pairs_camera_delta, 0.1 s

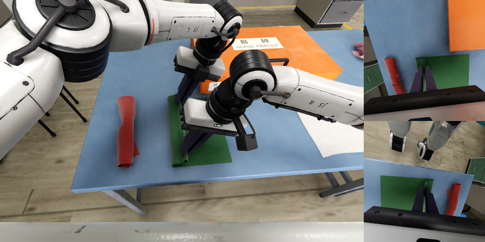R 13 74 456, -37 56 74, -93 -14 -35, 8. L -5 -72 558, -37 56 74, 92 14 36, 8. Base. Head 0 55. Camera 458, 0 -57 -82

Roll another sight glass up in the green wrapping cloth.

R: position x=+0 y=+0 z=+0 rotation rx=+0.0 ry=-0.4 rz=+0.2 grip=+4 | L: position x=+1 y=+0 z=+0 grip=+4 | base forward=+0 left=+0 turn_left=+0.0
